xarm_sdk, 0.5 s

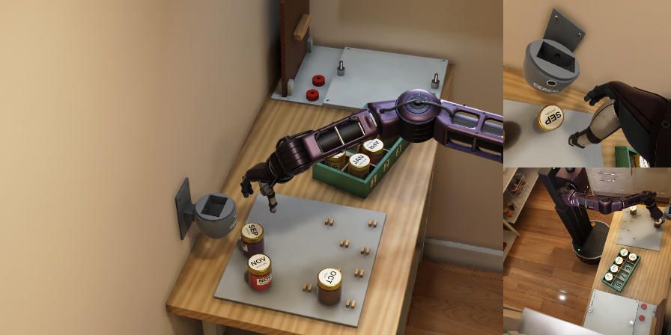R 671 -17 149, 0 0 -100, 94 -33 0, 63, tips 12 1 105, 20 77 105, 5 77 105, -8 34 56, -18 33 50. Base. Camera 37 1151 1417, 37 -66 -66, -89 -45 -4
arm.set_servo_cartesian([671.0, -16.7, 149.4, -179.9, 0.2, 70.7])
arm.set_gripper_position(665)
arm.move_thumb(12.3, 1.5, 104.6)
arm.move_index(20.3, 77.0, 105.4)
arm.move_middle(5.3, 77.3, 105.3)
arm.move_ring(-8.0, 34.0, 55.7)
arm.move_little(-18.2, 33.1, 49.7)
base.move(0.0, 0.0, 0.0)

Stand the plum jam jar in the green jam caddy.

arm.set_servo_cartesian([677.0, 18.5, 113.6, -180.1, 0.0, 65.1])
arm.set_gripper_position(666)
arm.move_thumb(12.3, 1.2, 104.6)
arm.move_index(20.3, 77.2, 105.4)
arm.move_middle(5.3, 77.7, 105.3)
arm.move_ring(-8.0, 34.0, 55.8)
arm.move_little(-18.1, 32.9, 49.4)
base.move(-0.2, -0.2, 0.0)
